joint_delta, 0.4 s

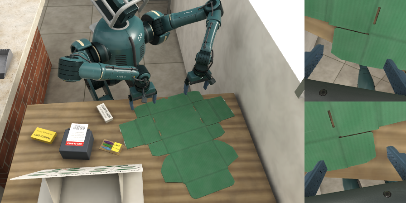R joints 131 27 -122 122 118 -63 94, 345 -85 68, 0 3 -100, -28 -96 -3, 104. L joints 126 42 -125 109 114 -73 39, 428 190 69, -1 -2 -100, -29 -96 3, 104. Torso joints 264. Base. Camera 996 -550 1061, -50 40 -77, 61 79 2

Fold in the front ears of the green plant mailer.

R458475466505440552537500 L427501514483444522501500 B500500500
